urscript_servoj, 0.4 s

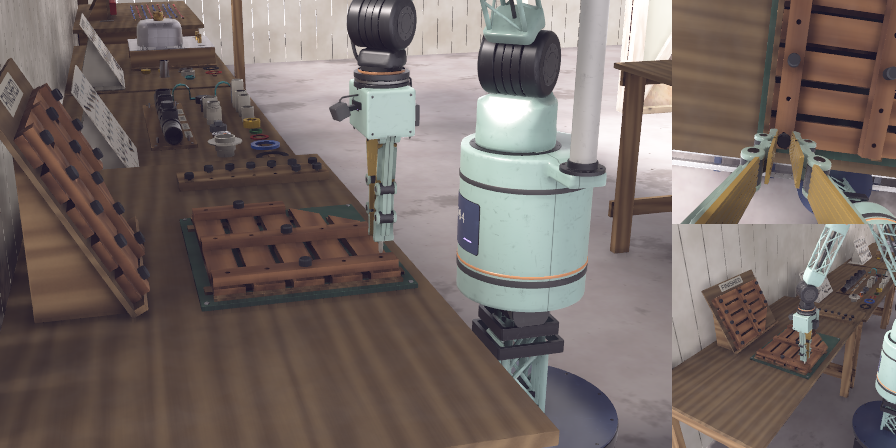R joints -43 27 129 0 24 44, 447 390 100, 0 0 -100, -1 -100 0, 20. Torso joints 65. Base. Camera 857 1799 613, -22 -92 -33, -97 23 -1
servoj([-0.7522, 0.4766, 2.2457, -0.0014, 0.4171, 0.7598])
rq_move(226)
set_torso([0.065])
set_base([0.000, 0.000, 0.0000])

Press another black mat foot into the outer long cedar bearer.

servoj([-0.7530, 0.4956, 2.2508, -0.0032, 0.3931, 0.7619])
rq_move(255)
set_base([0.000, 0.000, -0.0001])
